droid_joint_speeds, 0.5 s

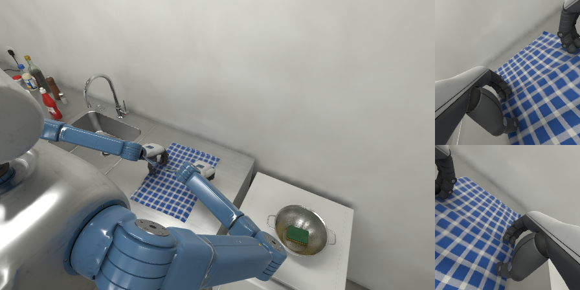R joints 35 31 -72 107 7 -76 72, 633 -45 82, 2 1 -100, 100 3 2, 62, tips 21 22 176, 33 105 178, 9 107 178, -14 57 94, -30 56 85. L joints 48 50 -88 113 13 -65 85, 622 203 81, 1 0 -100, -100 -4 -1, 64, tips 19 -22 176, 34 -108 178, 9 -107 178, -14 -57 94, -31 -56 85. Torso joints 637. Camera -10 -437 1149, 63 29 -72, 45 -89 3

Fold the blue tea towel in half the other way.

[-0.02, 0.01, 0.00, 0.03, -0.02, -0.01, 0.01, 0.66, 0.000, 0.010, -0.001, 0.000, -0.015, 0.001, 0.000, -0.015, 0.000, 0.000, 0.000, 0.000, 0.000, 0.000, 0.000, -0.01, 0.01, 0.00, 0.03, -0.02, -0.01, 0.01, 0.65, 0.000, -0.009, 0.000, 0.000, 0.017, 0.000, 0.000, 0.015, 0.000, 0.000, 0.000, 0.000, 0.000, 0.000, 0.000, 0.000]
